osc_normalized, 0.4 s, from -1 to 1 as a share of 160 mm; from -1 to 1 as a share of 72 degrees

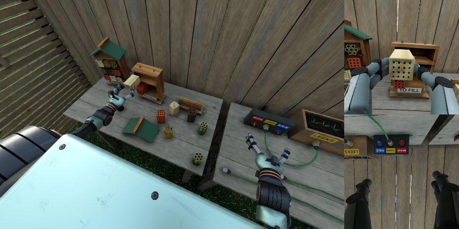R 478 -265 240, 96 -8 -28, 6 100 -7, 126, tips 0 -75 146, 12 74 147, -12 74 147. L 544 504 223, 100 0 2, 0 -100 1, 44, tips 0 31 145, 12 -30 147, -12 -30 146. Base. Camera 117 30 784, 52 22 -83, 40 -92 0

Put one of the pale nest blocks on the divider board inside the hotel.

[0.000, 0.000, 0.000, 0.000, 0.000, 0.000, -1.00, 0.000, 0.000, 0.000, 0.000, 0.000, 0.000, 0.000, 0.000, 0.000, 0.087, -0.012, 0.013, 0.004, 0.005, 0.007, 0.54, 0.000, 0.000, 0.000, 0.000, 0.000, 0.000, 0.000, 0.000, 0.000, 0.000, 0.000, 0.000]
